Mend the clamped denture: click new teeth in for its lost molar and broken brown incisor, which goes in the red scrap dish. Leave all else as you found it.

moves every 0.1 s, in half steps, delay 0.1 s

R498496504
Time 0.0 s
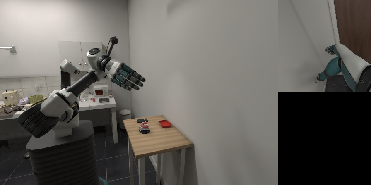C515 R499521368583556501510486401096t515488623i521606624m504606625r487607622l472604602e408553358

Rm500498500
Ri498500500m500481499r500489501l500498501
Ri496500500m500456485r500458494l502476507
Ri495500500m502444462r502436467l506446496
Rm502458456r503448447l507438468
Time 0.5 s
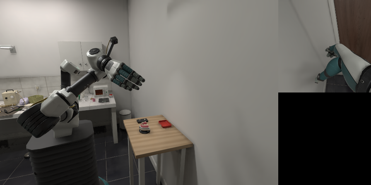C515 R499521368583556501510487401086t515488623i518605624m504573618r487578620l473590608e408553358

Ri498500500m502481468r502475456l504461454
Rl502488462
Rm500499494l500500484
Rm500500495r500501495l501500495
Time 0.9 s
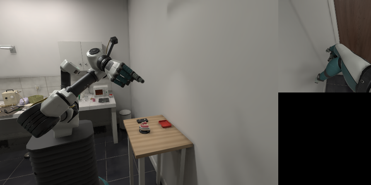C515 R499521368583556501510487401071t515488623i516605624m506543579r490539571l478539563e408553358

R499492501
R497482500e503496497
R496470501l500501499e500482497
R494458503e499466496
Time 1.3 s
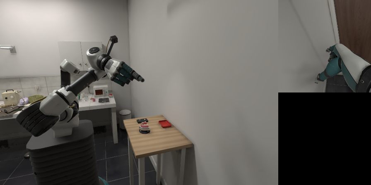C515 R499518368583556501510487401072t515488623i516605624m506543574r490540567l479539560e407549358

R496450504e495454497
R497440503e486438499
R498436504e482430500
R500440503e487436501
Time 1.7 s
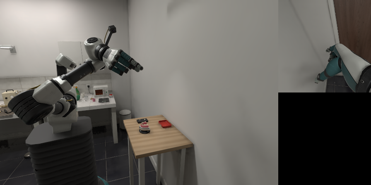C515 R498509368583556501510486401072t515488623i516605624m506543574r490540566l479539560e405540358

R501444504e492444500
R503448503e497452497
R501450504e500456497
R501450504e499454499
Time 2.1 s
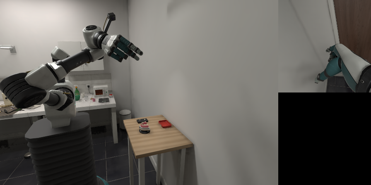C515 R499498368583556501510487401072t515488623i516605624m506543574r490540566l479539560e401525358

R501452504e502458496
R501452504e502458496
R503450506e500454497
R501450504e503456497
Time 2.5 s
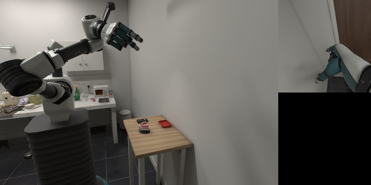C515 R499488368583556501510487401072t515488623i516605624m506543574r490540566l479539560e400514358

R503450506e503458497
R503450506e503456497
R503450506e503458497
R501456504e509468495
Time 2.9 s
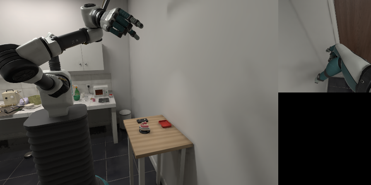C515 R499478368583556501510487401072t515488623i516605624m506543574r490540566l479539560e399503358

R501464504e516480491
R501476504e515492492
R504486504e510500496
hold
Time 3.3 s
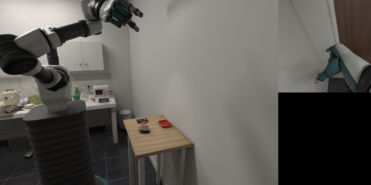C515 R499472368583556501510487401072t515488623i516605624m506543574r490540566l479539560e401496357

R501496504
hold
hold
hold
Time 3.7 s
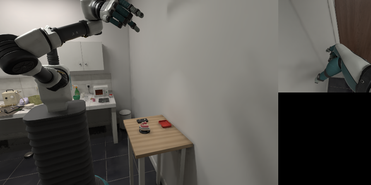C515 R499473368583556501510487401072t515488623i516605624m506543574r490540566l479539560e401496357

B500501502
B498504512
B495510527
B492516543
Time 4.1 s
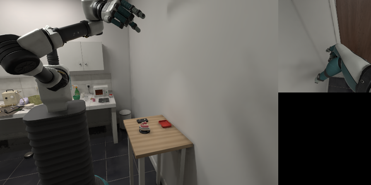C515 R501473371583556503512487402072t515488623i516605624m506543574r490540566l479539560e401496358

B490520557
B488523566
B486525572
B486526572
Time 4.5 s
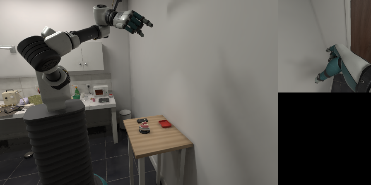C515 R508472404581556516528486405072t515488623i516605624m506543574r490540566l479539560e411495371

B487525569
B489521561
B491517551
B493513538
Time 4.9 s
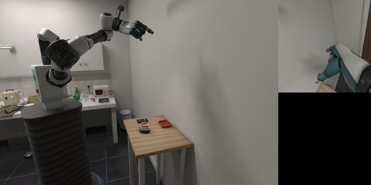C515 R509472442576556533547486413072t515488623i516605624m506543574r490540566l479539560e423496394

B496508521
hold
hold
hold
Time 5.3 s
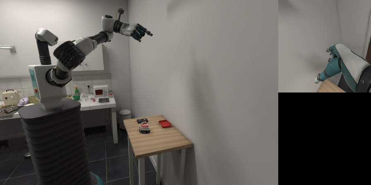C515 R508472449575556536551487415072t515488623i516605624m506543574r490540566l479539560e424496397

hold
hold
hold
hold
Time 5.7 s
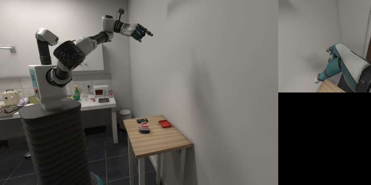C515 R509472449575556536551487415072t515488623i516605624m506543574r490540566l479539560e424496397

hold
hold
hold
R500500506
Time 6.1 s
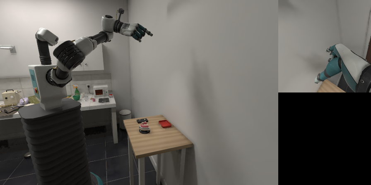C515 R508472449575556536551487415072t515488623i516605624m506543574r490540566l479539560e424496397

R504506507500498503500
R509514510498496504500
R518526511498494507500
R525538516497494511500
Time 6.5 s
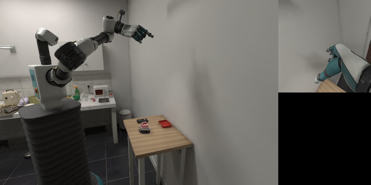C515 R510475450573557537553487416072t515488623i516605624m506543574r490540566l479539560e425497397

R530550519496492514500
R533560522498488515500
R535574525498486518500
R538584528496484520500
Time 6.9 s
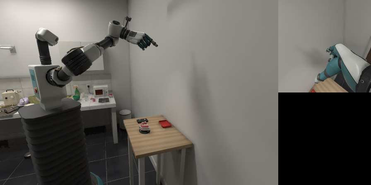C515 R516487453564565541559492420072t515488623i516605624m506543574r490540566l479539560e430503399

R538596530496484522500
R536606535494482524500
R533614537494480524500
R532622539494478524500
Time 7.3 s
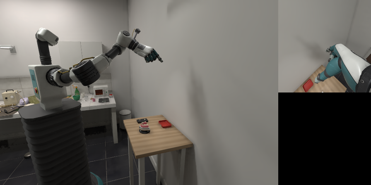C515 R523508459547576545570499428072t515488623i516605624m506543574r490540566l479539560e437516403

R529626541494476524500
R524624542495474521500e522586534
R517620543493472517500e522592542
R513618547491472514500e516598548
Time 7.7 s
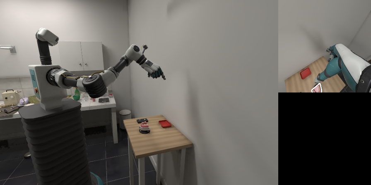C515 R528535467526583549581509442072t515488623i516605624m506543574r490540566l479539560e443532409

R510610550488470508500e510592553
R507600553487468504500
R504596555486468502500
R502588560485468498500
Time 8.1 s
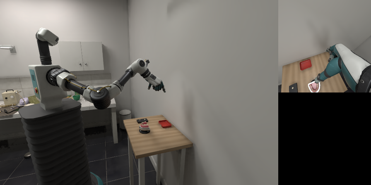C515 R530561478509589545592509462072t515488623i516605624m506543574r490540566l479539560e445556423

R498582566483466496500
R492578569482466495500
R487572573482466495500
R483570574482466492500
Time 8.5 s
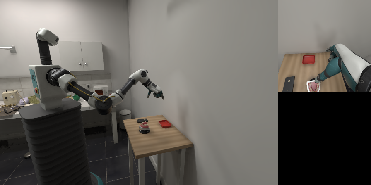C515 R529576490502593536598504482072t515488623i516605624m506543574r490540566l479539560e444568435

R479564578482466492500
R473558578482468495500
R470550578482470495500
R466546576483470493500
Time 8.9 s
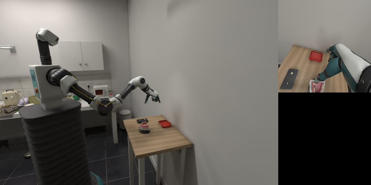C515 R525590506499597524600500506072t515488623i516605624m506543574r490540566l479539560e440579452

R465542574483470493500
R465532569483472493500
R467526565486474494500
R467522559488476495500
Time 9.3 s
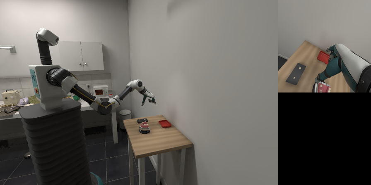C515 R518599520500599512596497527072t515488623i516605624m506543574r490540566l479539560e434585467

R469516552488478495500
R471512545490482495500
R475508538493484495500
R478506530495488497500
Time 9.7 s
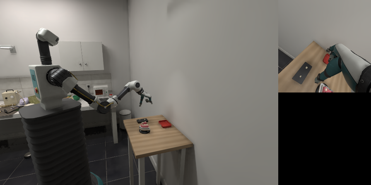C515 R513603530502600504591497541072t515488623i516605624m506543574r490540566l479539560e429587477

R485502522496492498500
R489500512497496500500
R496498504499498499500
R497496500
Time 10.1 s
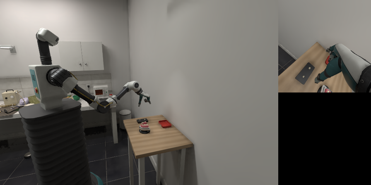C515 R511604534503600501589497546072t515488623i516605624m506543574r490540566l479539560e427588481

hold
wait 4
R494494500
R494492500
hold
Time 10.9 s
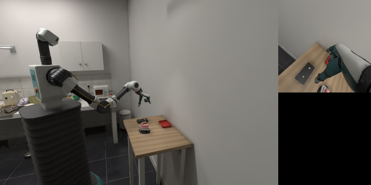C515 R511604534503600501589497546072t515488623i516605624m506543574r490540566l479539560e427588481

hold
R496496501
hold
R497500500t500506502i500494502
R496512498t500512501i500489501
R496524498i500488501
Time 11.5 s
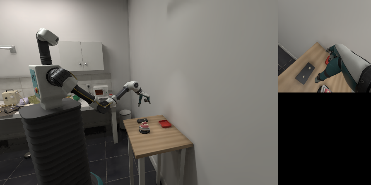C515 R510604534503600501589496546068t515490624i516603625m506543574r490540566l479539560e427588481

R497532500t500511499i500489497
R497532500t500509495i500488489
R497532500t500511489i500487483
R496532501t501512484i501489486
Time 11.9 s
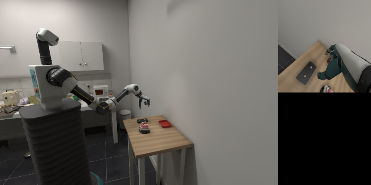C515 R510611534503600501589497546043t515506622i516584619m506543574r490540566l479539560e425590480

R496532501t501510486i501490492
R497534500t501512492i501490498
R497532500t500510497i501488499
R496532498t501512499i501495500
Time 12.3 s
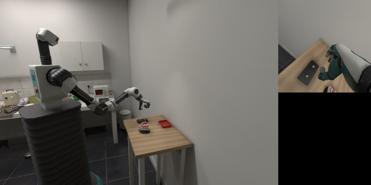C515 R510619534503600501589497546019t517522607i517569608m506543574r490540566l479539560e423592479

R496532498t501508500i501495500
R497532500t500499500i500498499
R496528501t500502498i502489496m500500498r500500498l500500498
R496522501t500499500i500499500m500500501r500500499l501500500
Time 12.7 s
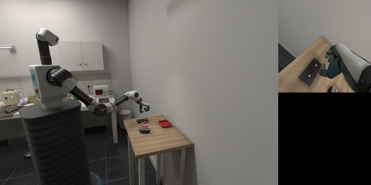C515 R510626534503600501589497546011t517527606i518563607m506543573r490540566l479539559e421593478

R497512500t501503500m500500501r501500500
Rt501505499i500499500m500501500r500501500l501500500
Rt500501500i499502501m500501500r500500501l500500501
hold
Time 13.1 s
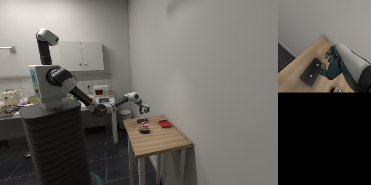C515 R510628534503600501589497546006t518531606i518561607m506544574r490540565l479539559e421593478

Rm500500501
hold
hold
R499504499500498500500
R500518497
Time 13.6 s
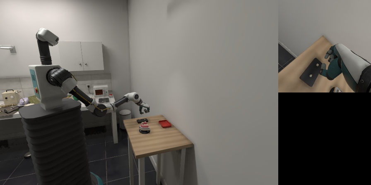C515 R510628534503600501589496546009t518530606i518564608m506544574r490540566l479539560e421593478

R502536496500498500500
R501546499500498500500
R501548499
R500544500501498499500
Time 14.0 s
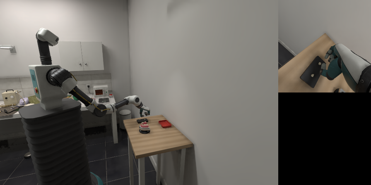C515 R511637534503600501588497547009t518530606i518564608m506544574r490540566l479539560e421593478

R497534500501498499500
R496524498
R496510498
hold
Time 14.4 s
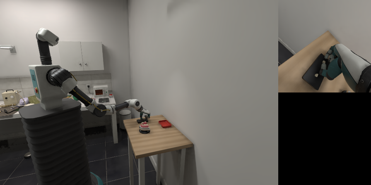C515 R511644533503600502588497548009t518530606i518564608m506544574r490540566l479539560e420594479

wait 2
Rt500505500i501495500
R500496500
Ri501495500
Ri500495500
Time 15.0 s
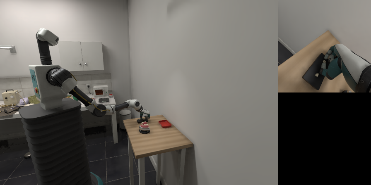C515 R511644534503600502588496548004t518533606i518561608m506544574r490540566l479539560e420594479

Rt500497500i500495500
Rt500496500i500495500
Ri501495499
Rt500502500i500499499r500500499l500500499
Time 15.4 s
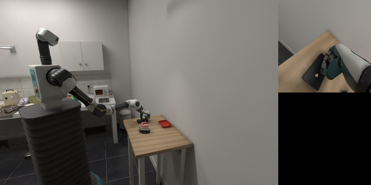C515 R511644534503600502588496548002t518532606i519555608m506544574r490540566l479539560e420593479

Rt500504499i500498498m500500497r500500497l500500497
hold
Rm500500497r500500497
Rm500500497r500500497l500501498
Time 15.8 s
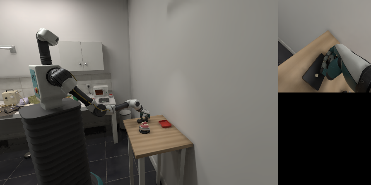C515 R511644533503600502588496548000t518534606i519554608m506544572r490540564l479539557e420593479

Rm500500497r500501498
Rt500501500r500501498
Rl501500499
hold
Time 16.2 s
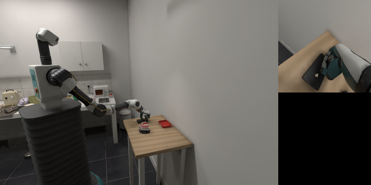C515 R511644533503600502588496548000t518534606i519554608m506544569r490541561l478540555e420593479

hold
R497494500t500501499i501497498m500500499
R497492500
R497490500r500501499
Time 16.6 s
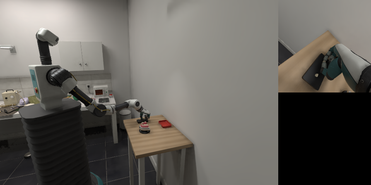C515 R511644534503600502588496548000t518534606i519554608m506544568r490541561l479540555e420594479

R497486500l500500499
R499478499500504503500
R499468499500512506500m500500499
R500460497499522511500
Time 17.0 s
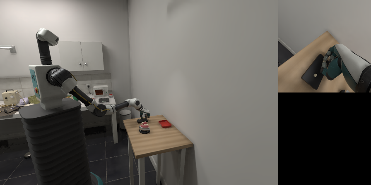C515 R511641533502600502589498546000t518534606i519554608m506544568r490542560l479540554e421593478

R497458494499530514500i500496498
R499458490499534514500
R497462484498536513500
R497462479497536511500
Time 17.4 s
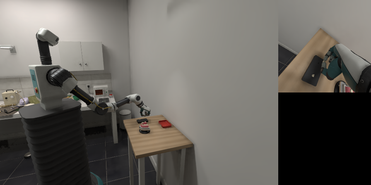C515 R511634532493600502596506526000t518534606i519554608m506544567r490542560l479540554e423591481

R496464474497536511500
R496468471498536510500
R496470469498536507500
R495476467498536507500
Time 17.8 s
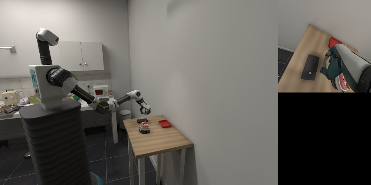C515 R511627526486599504599514501000t518534606i519554608m506544567r490542560l479540554e425589482

R496476466497536505500
R495480464497538505500
R494482463496538504500
R494484463497536503500
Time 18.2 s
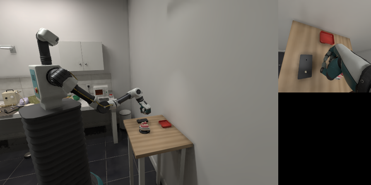C515 R510624519484598506595517474000t518534606i519554608m506544567r490542560l479540554e426588482

R494486460496536501500
R494490460496538501500
R492492461496538498500
R492492461496538498500
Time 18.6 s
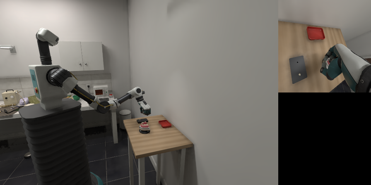C515 R510622511485599508585517450000t518534606i519554608m506544567r490542560l479540554e427588480

R492494458495538497500
R492496458495536497500
R491500460493536495500
R492502461495536494500
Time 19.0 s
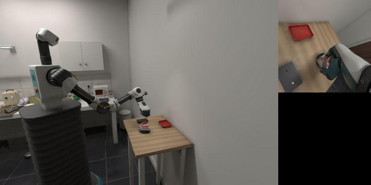C515 R509622502490599508566513426000t518534606i519554608m506544567r490542560l479540554e427588478

R492506464495536494500
R493512471495530494500
R494514481496522496500
R495508491497512497500
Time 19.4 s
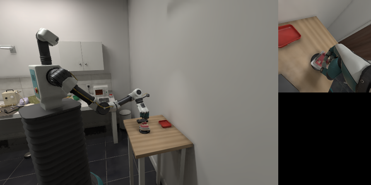C515 R508624496496600506550508414000t518534606i519554608m506544567r490542560l479540554e427589477

hold
hold
R497496500
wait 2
R494506500
R493516498
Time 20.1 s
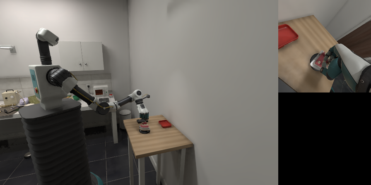C515 R508625496496600506548507413000t518534606i519554608m506544567r490542560l479540554e427589477

R492522500
R494518500
R497514500
R497510500
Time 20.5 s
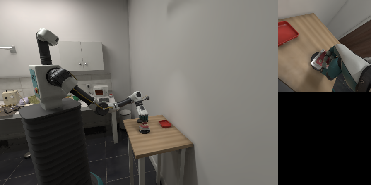C515 R507630495496600506548507413000t518534606i519554608m506544567r490542560l479540554e426590476

R497506500
R497504500
hold
hold
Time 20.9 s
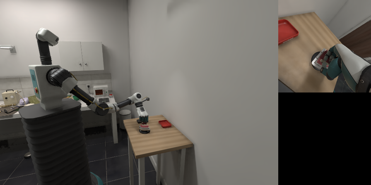C515 R507631495496600506548507413000t518534606i519554608m506544567r490542560l479540554e426590476

hold
R497498500
hold
R497500500
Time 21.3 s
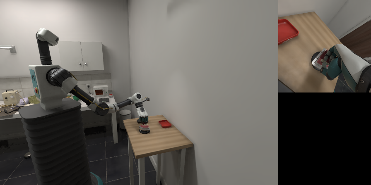C515 R507632495497600506548507413000t518534606i519554608m506544567r490542560l479540554e426590476

R497502500
R497504500
hold
R499504501
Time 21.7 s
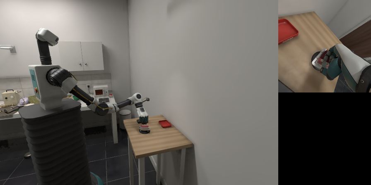C515 R507632495497600506548507413000t518534606i519554607m506544567r490542560l479540554e425590476

R499506501501500501500
hold
hold
R499500501i501497499r500500499
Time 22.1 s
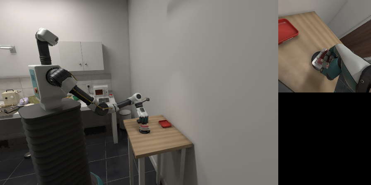C515 R507632495497600507548507413000t518534606i519554607m506544567r490542560l479540554e426590476

R499498501i500499500
R499498501t500499500i500501500r500500501
Rt500496500i499503500r500500501
Rt500495500i499505500
R497494500
